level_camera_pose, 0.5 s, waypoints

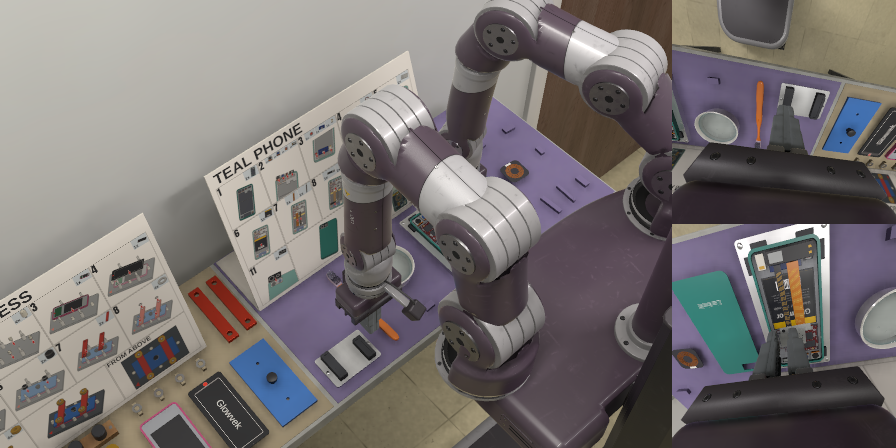R 158 1358 996, 1 100 -1, -78 0 -62, 15. L 0 1309 754, 0 100 0, -78 0 -63, 0. Base. Camera 1401, -3 81 59, 100 4 0
R540840499501600499422500438015 L500827438500600500422500437000 B500500500

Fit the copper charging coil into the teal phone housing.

R563839525500600500417500445056 L500827438499600500422500437000
